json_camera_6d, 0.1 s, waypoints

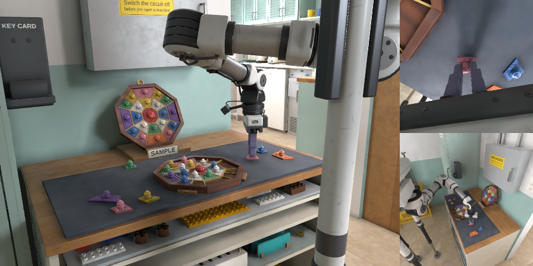R 166 57 1082, 3 97 25, 3 -25 97, 15. Base. Camera 365, -3 -97 -24
{"arm": {"position": [0.166, 0.057, 1.082], "rotation": [-0.999, 0.020, 0.032, 0.026, -0.250, 0.968], "gripper": 0.015}, "base": [0.000, 0.000, 0.000]}

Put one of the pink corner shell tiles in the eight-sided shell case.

{"arm": {"position": [0.165, 0.044, 1.077], "rotation": [-0.999, 0.021, 0.032, 0.026, -0.249, 0.968], "gripper": 0.000}, "base": [0.000, 0.000, 0.000]}
